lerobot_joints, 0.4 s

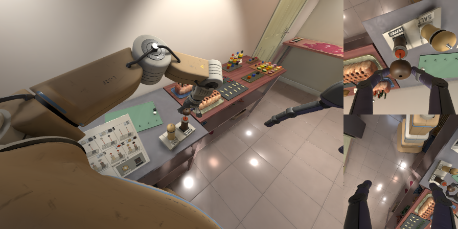R joints 135 15 -108 92 -85 43 72, 375 -167 438, 0 0 -100, 0 100 0, 126, tips 0 -74 146, 0 74 147. L joints 98 -4 -122 58 -75 3 113, 519 192 201, 23 30 -93, -78 63 1, 42, tips 0 29 146, 0 -29 146. Torso joints 671. Base. Head 30 48. Camera 85 39 678, 58 33 -75, 50 -87 0
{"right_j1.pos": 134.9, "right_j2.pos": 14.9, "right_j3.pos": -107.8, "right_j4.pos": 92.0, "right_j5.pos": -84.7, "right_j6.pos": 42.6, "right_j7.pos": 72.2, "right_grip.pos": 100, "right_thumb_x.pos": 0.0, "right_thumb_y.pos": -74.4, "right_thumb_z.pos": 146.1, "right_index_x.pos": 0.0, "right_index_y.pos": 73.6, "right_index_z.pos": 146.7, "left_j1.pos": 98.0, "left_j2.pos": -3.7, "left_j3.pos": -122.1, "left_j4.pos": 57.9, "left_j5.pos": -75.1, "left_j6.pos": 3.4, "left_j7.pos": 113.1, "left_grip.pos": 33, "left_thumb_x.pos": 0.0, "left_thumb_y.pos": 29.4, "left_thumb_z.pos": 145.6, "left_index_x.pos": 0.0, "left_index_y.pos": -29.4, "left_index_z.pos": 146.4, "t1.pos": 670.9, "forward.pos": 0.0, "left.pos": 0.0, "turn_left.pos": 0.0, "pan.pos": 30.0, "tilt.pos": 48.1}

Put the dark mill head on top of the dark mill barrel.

{"right_j1.pos": 134.9, "right_j2.pos": 14.9, "right_j3.pos": -107.8, "right_j4.pos": 92.1, "right_j5.pos": -84.7, "right_j6.pos": 42.6, "right_j7.pos": 72.2, "right_grip.pos": 100, "right_thumb_x.pos": 0.0, "right_thumb_y.pos": -74.4, "right_thumb_z.pos": 146.1, "right_index_x.pos": 0.0, "right_index_y.pos": 73.6, "right_index_z.pos": 146.8, "left_j1.pos": 96.9, "left_j2.pos": -3.8, "left_j3.pos": -122.5, "left_j4.pos": 57.3, "left_j5.pos": -74.5, "left_j6.pos": 3.0, "left_j7.pos": 113.1, "left_grip.pos": 22, "left_thumb_x.pos": 0.0, "left_thumb_y.pos": 17.7, "left_thumb_z.pos": 142.7, "left_index_x.pos": 0.0, "left_index_y.pos": -12.5, "left_index_z.pos": 142.3, "t1.pos": 670.9, "forward.pos": 0.0, "left.pos": 0.0, "turn_left.pos": 0.0, "pan.pos": 30.0, "tilt.pos": 48.1}
